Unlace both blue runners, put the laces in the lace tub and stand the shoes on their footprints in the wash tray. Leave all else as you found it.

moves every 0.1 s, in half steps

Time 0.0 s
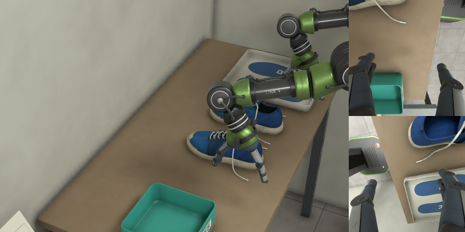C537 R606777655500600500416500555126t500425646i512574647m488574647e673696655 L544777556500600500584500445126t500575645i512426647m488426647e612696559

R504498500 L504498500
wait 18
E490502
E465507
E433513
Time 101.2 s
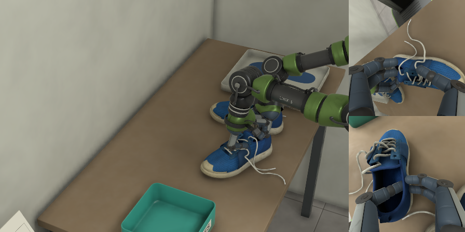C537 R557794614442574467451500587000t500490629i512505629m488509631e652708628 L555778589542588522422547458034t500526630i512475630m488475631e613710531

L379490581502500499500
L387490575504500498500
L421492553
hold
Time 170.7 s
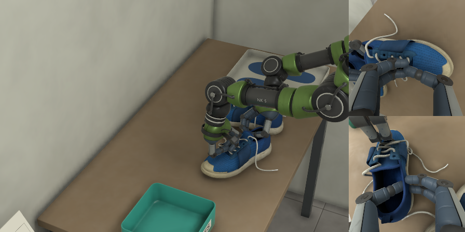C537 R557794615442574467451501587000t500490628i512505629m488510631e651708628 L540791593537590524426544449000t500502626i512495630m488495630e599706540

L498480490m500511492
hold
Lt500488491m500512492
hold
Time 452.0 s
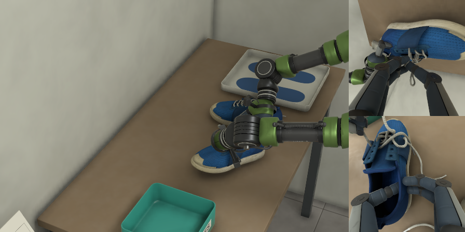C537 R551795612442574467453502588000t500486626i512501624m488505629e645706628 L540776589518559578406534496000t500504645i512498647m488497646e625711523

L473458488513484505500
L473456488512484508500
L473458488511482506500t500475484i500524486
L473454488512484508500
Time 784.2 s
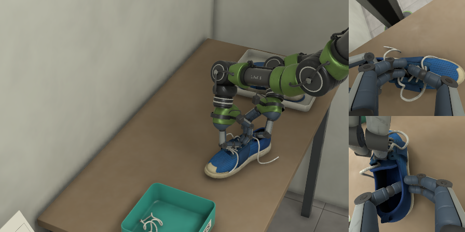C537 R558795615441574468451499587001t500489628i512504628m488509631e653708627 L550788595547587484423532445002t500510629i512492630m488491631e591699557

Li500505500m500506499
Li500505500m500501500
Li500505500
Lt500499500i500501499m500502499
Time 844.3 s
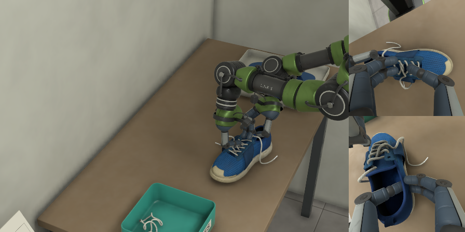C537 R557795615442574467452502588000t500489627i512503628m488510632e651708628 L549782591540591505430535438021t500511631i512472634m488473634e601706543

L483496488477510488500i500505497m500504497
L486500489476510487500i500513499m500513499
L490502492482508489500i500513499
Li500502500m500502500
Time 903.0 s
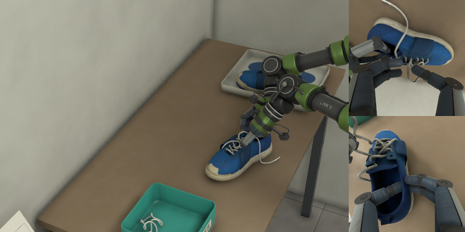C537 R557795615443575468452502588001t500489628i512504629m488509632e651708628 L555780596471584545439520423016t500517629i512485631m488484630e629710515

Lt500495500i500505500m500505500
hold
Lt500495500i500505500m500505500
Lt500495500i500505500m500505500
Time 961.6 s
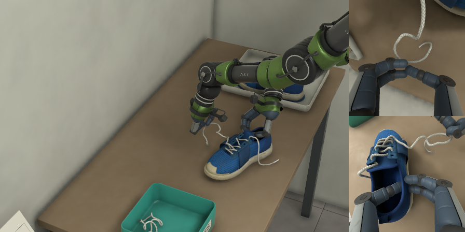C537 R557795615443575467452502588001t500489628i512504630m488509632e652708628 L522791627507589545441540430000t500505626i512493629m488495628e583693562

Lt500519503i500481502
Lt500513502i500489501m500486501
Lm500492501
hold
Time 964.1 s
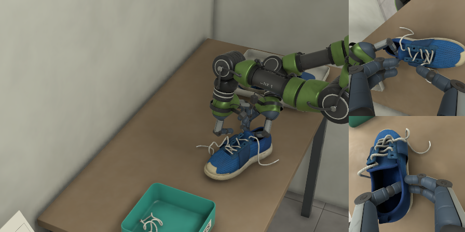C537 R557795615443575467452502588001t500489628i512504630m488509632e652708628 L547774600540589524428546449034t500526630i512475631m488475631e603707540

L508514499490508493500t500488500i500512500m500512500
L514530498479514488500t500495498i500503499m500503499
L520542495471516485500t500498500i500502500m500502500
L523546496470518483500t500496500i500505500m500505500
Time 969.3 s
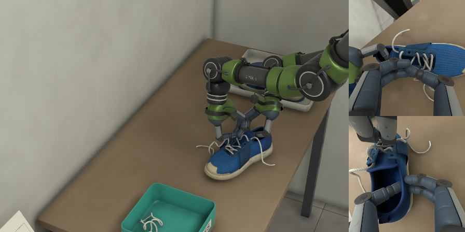C537 R557795615443575467452502588001t500489628i512504630m488509632e652708628 L548783601552586501427545449000t500504628i512498630m488498630e591700554

Lt500496497i500504497m500504497
Lt500498499i500502498m500502498
Lt500502501i500499500m500499500
Lt500503502
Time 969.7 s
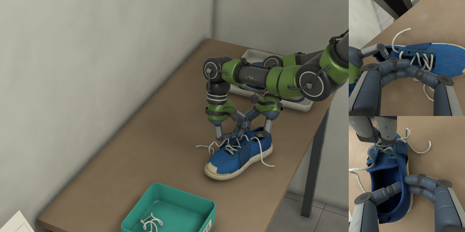C537 R557795615443575467452502588001t500489628i512504630m488509632e652708628 L548783601552586501427545449000t500504627i512497630m488497630e591700554

Lt500502501m500499500
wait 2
Lt500506501i500494501m500494501
Lt500515502i500485501m500485501
Lt500519501i500480500m500481500
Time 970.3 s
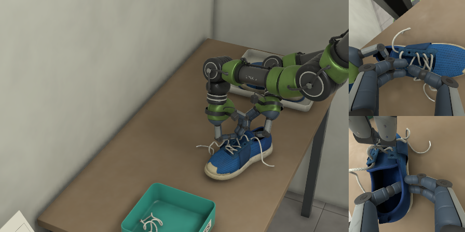C537 R557795615443575467452502588001t500489628i512504630m488509632e652708628 L548783601552586501427545449008t500514629i512489631m488489631e591700554

Lt500515501i500483500m500483500
Lt500509500
hold
hold
L502500499
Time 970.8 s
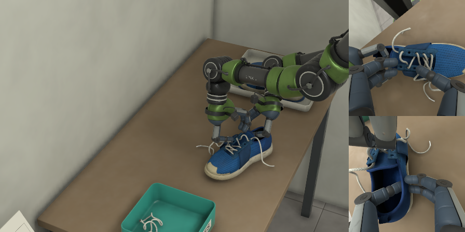C537 R557795615443575467452502588001t500489628i512504630m488509632e652708628 L548783601552586501427545449034t500526630i512475631m488475631e591700554

L504500498
L506496499
L504484505
L501470506501500502500
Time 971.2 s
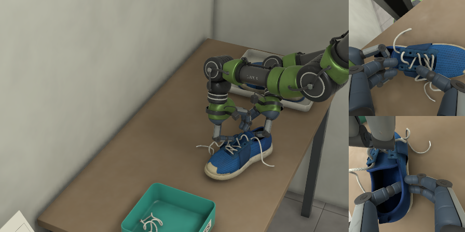C537 R557795615443575467452502588001t500489628i512504630m488509632e652708628 L548782602552586501427545449034t500526630i512475631m488475631e592700553

L495460504505498502500
L495458498510494507500
L497466493518490510500
L499472487524486513500
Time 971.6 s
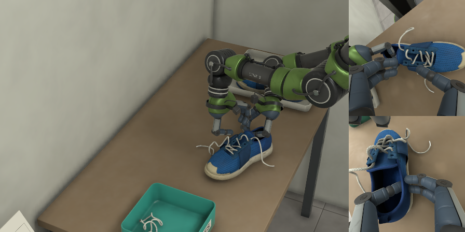C537 R557795615443575467452502588001t500489628i512504630m488509632e652708628 L547776602548587508427545449034t500526630i512475631m488475631e595702550

L502478484529484515500
L503480483530484517500
hold
Rt500516489i500491494 L504492494512494508500
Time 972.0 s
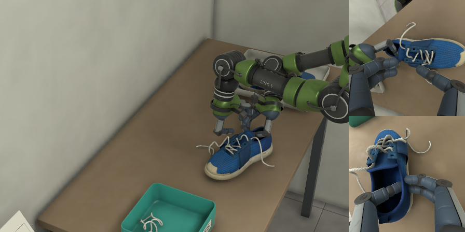C537 R557795615443575467452502588001t500489628i512504630m488509632e652708628 L547774600540589523427546450034t500526630i512475631m488475631e603707540

hold
hold
hold
L502502499498500501500t500499500i500501500m500501500
L512508497488500503500t500491500i500505500m500505500
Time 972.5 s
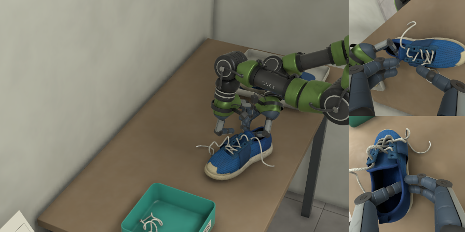C537 R557795615443575467452502588001t500489628i512504630m488509632e652708628 L547773600539589525427546450034t500526630i512475631m488475631e604708539

L523518492476500504500t500495500
L529524491468500506500t500495500i500505500m500505500
L532530492466500507500t500495500i500505500m500505500
L529532496474500505500i500505500m500505500
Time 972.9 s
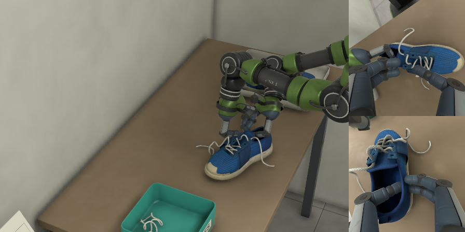C537 R557795615443575467452502588001t500489628i512504630m488509632e651708628 L551777598536592512426536444022t500520630i512481631m488480631e605707542

L524534496482500504500t500498499i500502499m500502499
L521536497t500493496i500506497m500506497
L517534499t500497499i500502499m500502499
L511524500t500494498i500504499m500504499
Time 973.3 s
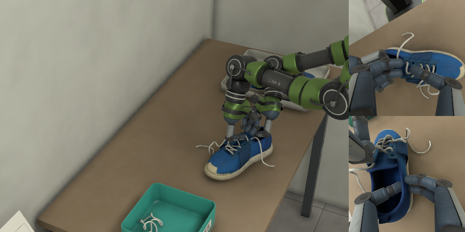C537 R557795615443575467452502588001t500489628i512504630m488509632e652708628 L554783598535594504425531441011t500513627i512486629m488485629e605707543

L506514499t500503502i500499501m500500501
Li500499502
Lm500499501
Li500499501m500499501
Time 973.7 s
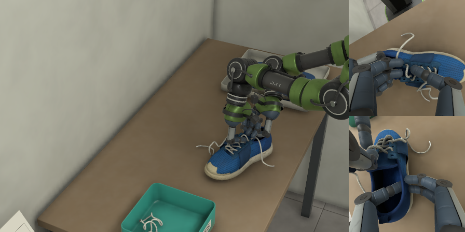C537 R557795615443575467452502588001t500489628i512504630m488509632e651708628 L555784598535594504425531441014t500516629i512485631m488485630e605707543

hold
Lt500495501i500505500m500504501
Lt500495500m500505500
Lt500495500i500505500m500505500
Lt500495500i500505500m500506500
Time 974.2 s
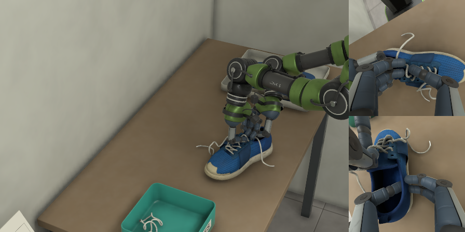C537 R557795615443575467452502588001t500489628i512504630m488509632e651708628 L555784598535594504425531441004t500511629i512490631m488490631e605707543

Lt500495500i500505500m500505500
Lt500495500i500505500m500505500
Lt500495500i500505500m500506500
Lt500495500i500505500
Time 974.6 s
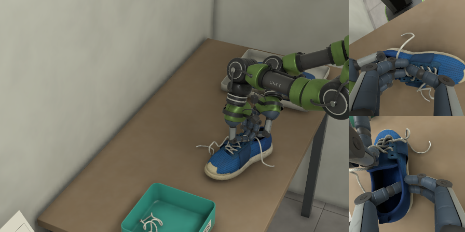C537 R557795615443575467452502588001t500489628i512504630m488509632e651708628 L555784598535594504425531441000t500507630i512495631m488494632e605707543

Lt500494500i500505500m500506499
Lt500492495i500505497m500507496
Lt500486489i500510493m500513492
Lt500481484i500514490m500517488
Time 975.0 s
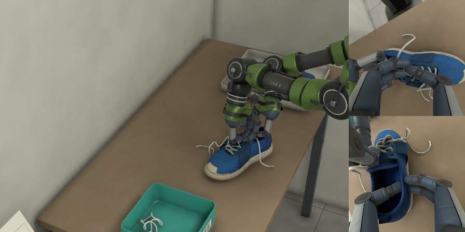C537 R557795615443575467452502588001t500489628i512504630m488509632e651708628 L555784598535594504425531441000t500503629i512498630m488496632e605707543

L500498500t500483486
L497494499m500515490
L494490501
L490488502
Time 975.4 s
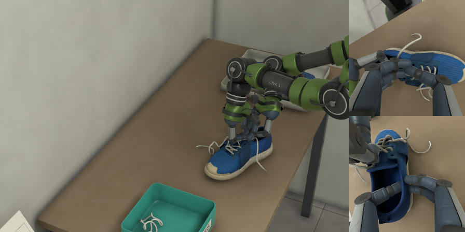C537 R557795615443575467452502588001t500489628i512504630m488509632e652708628 L554784598535594504425531441000t500502628i512500629m488497631e605707544

L483488506
L475488507
L466488513
L459488516
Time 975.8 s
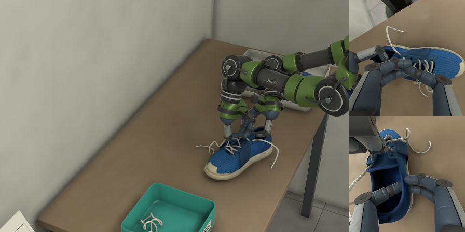C537 R557795615443575467452502588001t500489628i512504630m488509632e652708628 L551783600535593504425531441000t500502628i512500629m488497631e602706546

L461486515
L472488510
hold
hold
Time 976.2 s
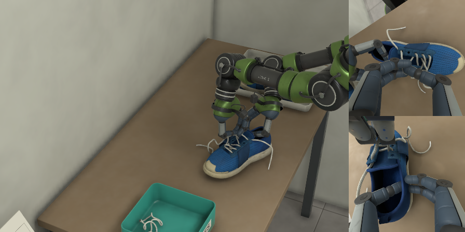C537 R557794615442575468453501588001t500489628i512505629m488509632e652708628 L547782601536593504425531441000t500502628i512500629m488497632e599704549

hold
L494492501
hold
hold
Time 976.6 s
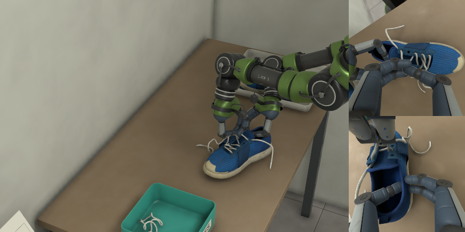C537 R557794615442575468453501588001t500489628i512505629m488509632e652708628 L547782601535593504425531441000t500502628i512500629m488497632e599704549

hold
hold
hold
hold
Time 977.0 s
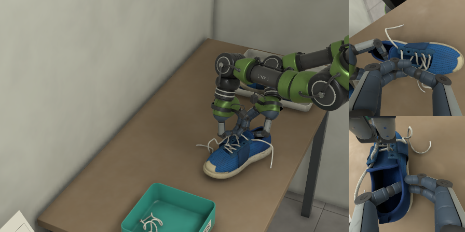C537 R557794615442575468453501588001t500489628i512505629m488509632e652708628 L547782601535593504425531441000t500502628i512500629m488497632e599704549

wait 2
L498496501t500486488i500511493
Lt500491491i500506495m500510492
Lt500506498i500492500m500495498
Lt500520501i500479501m500486499
Li500482501m500480500
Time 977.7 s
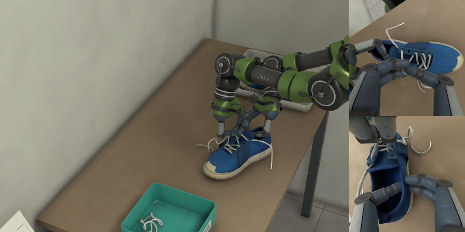C537 R557795615442575468453502588001t500489628i512505629m488509632e651708628 L547782601535594504425531441000t500504627i512497629m488495631e598704549

Lt500523502i500482502m500480499
Lt500512501m500487500
Lt500505500m500495499
Li500497500m500499500
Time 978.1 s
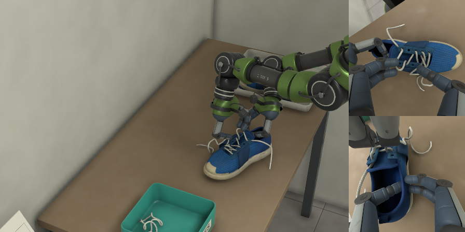C537 R557795615443575468452502588001t500489628i512505630m488509632e651708628 L546782601535594504425531441035t500527629i512477631m488474631e598704549

L504500498t500499500
L506500499
L508490503
L507474506
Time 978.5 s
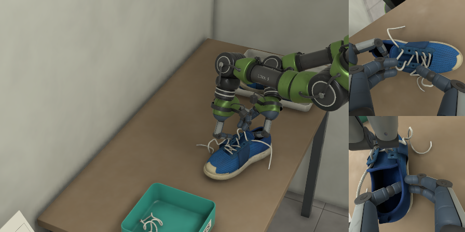C537 R557795615443575467452502588001t500489628i512504630m488509632e651708628 L547782601535594504425531441034t500526629i512475631m488474630e599704549

L502460505506500499500
L500456500514498498500
L498462490524498496500
L499472483532496494500
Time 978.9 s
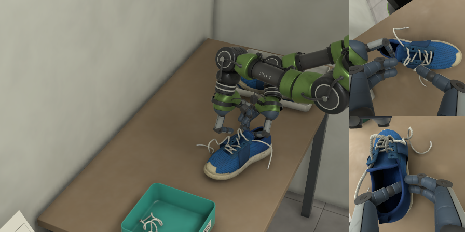C537 R557795615443575467452502588001t500489628i512504630m488509632e651708628 L547775602536593510426535443034t500526629i512475631m488475630e601705546

L501484482530496493500
L501492488520498495500
hold
hold
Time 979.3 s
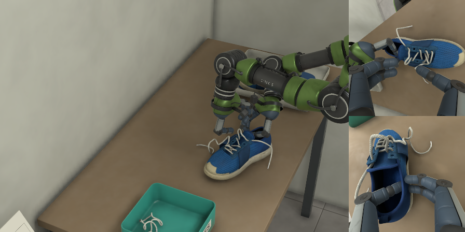C537 R557795615443575467452502588001t500489628i512504630m488509632e651708628 L547773600538590523428544447034t500526629i512475631m488475630e603707540

hold
L506506495513494505500t500499500i500502500m500502500
L511512491525488511500t500495500i500505500m500510500
L516518486533482516500m500505500
